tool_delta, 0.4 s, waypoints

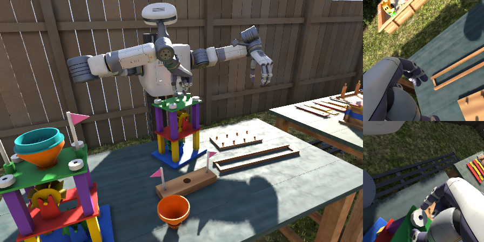R -15 256 923, 0 100 0, 61 0 79, 22, tips 15 21 124, 15 73 126, 7 43 74, -10 40 66, -22 39 60. L 356 227 979, 0 100 0, -39 0 92, 60, tips 15 -9 124, 24 -84 125, 6 -84 125, -10 -40 66, -22 -40 59. Base. Camera 529, -1 40 92, 100 4 0

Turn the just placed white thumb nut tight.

R500501501500499409501t500500500i500501500m500500500r500500499l500500500 L500500500500500500499t500500500i500499500m500500500r500500499l500500500 B500500500
